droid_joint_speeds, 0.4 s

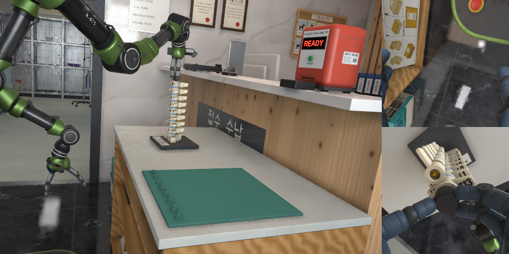R joints -36 50 73 17 -87 157, 611 209 1042, -1 -1 -100, -44 -90 1, 19, tips 0 -18 128, 12 18 130, -12 17 131. L joints 4 -33 92 0 -85 0, 166 227 548, 24 2 -97, -97 -7 -24, 126, tips 0 75 145, 12 -74 147, -12 -74 147. Torso joints 583. Base. Camera 172 -1076 1118, 38 90 -21, 93 -36 9

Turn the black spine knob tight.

[0.13, 0.26, -0.52, 0.89, -0.48, -1.50, 0.82, 0.000, -0.010, 0.003, 0.000, 0.010, 0.002, 0.000, 0.010, 0.002, 0.00, 0.01, 0.00, 0.00, 0.00, 0.00, 0.00, 0.000, 0.000, 0.000, 0.000, 0.000, 0.000, 0.000, 0.000, 0.000, 0.000, 0.000, 0.000, 0.000]
